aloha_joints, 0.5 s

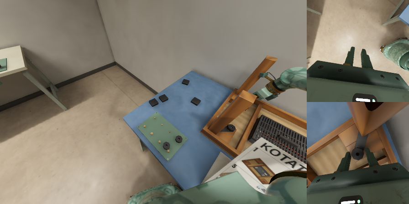R joints 74 82 -82 53 132 -70 -28, 443 -699 73, 26 6 -96, 20 -98 -1, 45. L joints 120 60 -82 92 137 -130 34, 555 382 358, 21 5 -98, -67 -72 -18, 21. Torso joints 219. Base. Head -15 50. Camera 194 -20 548, 62 -17 -77, -26 -97 0
[2.089, 1.055, -1.424, 1.614, 2.387, -2.261, 0.601, 0.19, 1.296, 1.433, -1.436, 0.928, 2.302, -1.230, -0.487, 0.41, 0.219, 0.000, 0.000, 0.000, -0.263, 0.871]

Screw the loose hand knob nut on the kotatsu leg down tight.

[2.093, 1.055, -1.425, 1.614, 2.391, -2.264, 0.604, 0.19, 1.383, 1.313, -1.509, 0.664, 2.487, -1.452, -1.031, 0.26, 0.218, 0.000, 0.000, 0.000, -0.263, 0.871]
